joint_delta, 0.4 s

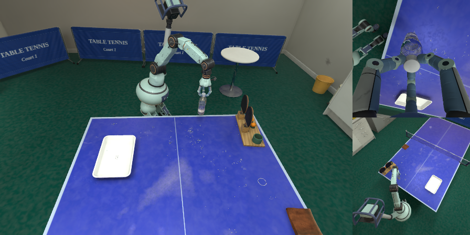R joints 21 22 78 4 72 42, 499 -188 320, 0 1 -100, 44 -90 -1, 24, tips 0 -19 145, 18 10 146, -18 10 146. Torso joints 253. Base. Camera 867 -1458 1178, -33 69 -65, 89 45 3

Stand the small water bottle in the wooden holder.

R500499501500500501485t501517491i477486485m520490488 B526515500
